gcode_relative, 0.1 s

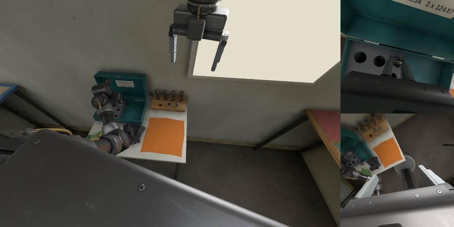R 450 75 534, 0 0 -100, 0 -100 0, 110. L 538 564 71, 41 11 -91, 25 -97 0, 21. Base. Head 20 55. Camera 118 25 741, 54 20 -82, 34 -94 0

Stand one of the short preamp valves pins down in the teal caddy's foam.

T2 G91 G1 X0.1 Y0.1 Z-3.6 A0.0 B0.0 C0.0 S19.0
